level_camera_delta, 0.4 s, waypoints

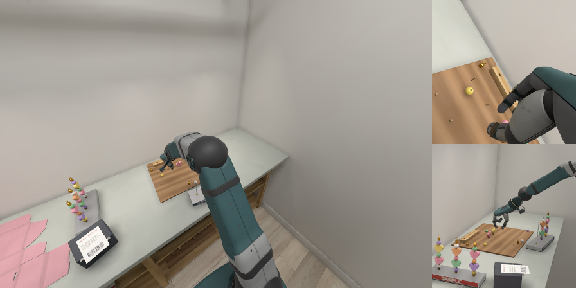R -273 601 630, 9 98 19, -75 -6 66, 9, tips 15 30 124, 16 65 126, 7 43 74. Base. Camera 717, 0 57 82, 100 0 0

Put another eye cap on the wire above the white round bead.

R409531535530460485499t500500500i500500500m500500500 B500500500
